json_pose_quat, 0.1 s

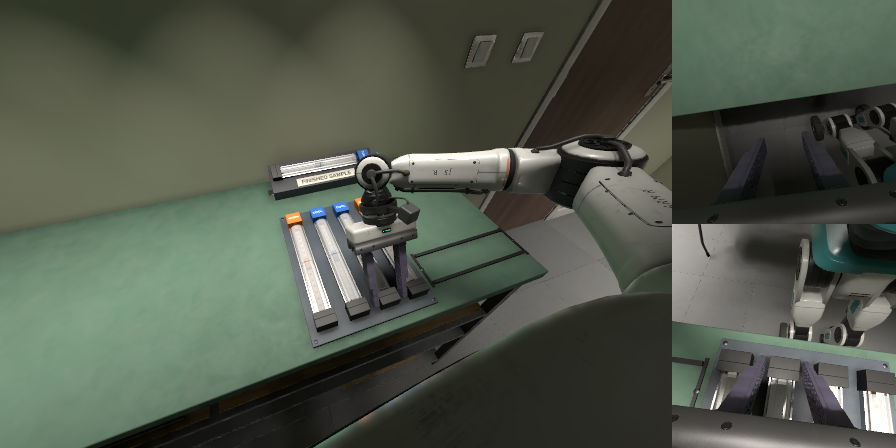R 318 -234 34, -50 4 -87, 9 100 0, 53. L 265 401 153, 0 0 -100, -9 -100 0, 53. Base. Head -24 46. Camera 143 -33 498, 63 -29 -72, -41 -91 0
{"right": {"position": [0.318, -0.234, 0.034], "rotation": [0.258, -0.043, -0.965, -0.011], "gripper": 0.053}, "left": {"position": [0.265, 0.401, 0.153], "rotation": [0.001, -0.999, 0.045, -0.001], "gripper": 0.053}, "base": [0.000, 0.000, 0.000], "head": [-0.425, 0.802]}

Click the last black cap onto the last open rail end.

{"right": {"position": [0.319, -0.234, 0.034], "rotation": [0.258, -0.044, -0.965, -0.012]}, "head": [-0.424, 0.802]}
